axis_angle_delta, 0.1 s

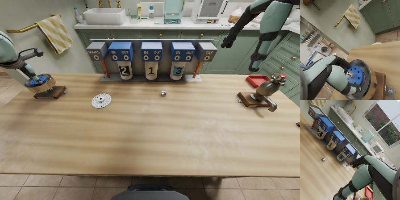R 441 -183 1127, 0 0 -100, 100 0 0, 81, tips 13 -10 103, 18 89 104, 3 90 105. L 597 512 933, 0 0 -100, -57 -82 0, 51, tips 12 -9 104, 18 -72 105, 4 -71 105. Camera 234 1 1222, 64 0 -77, 0 -100 0

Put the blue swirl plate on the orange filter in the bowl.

right position: 0.0 0.0 0.0; rotation: 0.75 0.28 -0.60 0.1
left position: -0.1 0.0 -0.6; gripper: 3.6; thumb: 0.2 -3.3 -0.8; index: -0.1 2.3 -0.4; middle: 0.0 1.3 -0.2
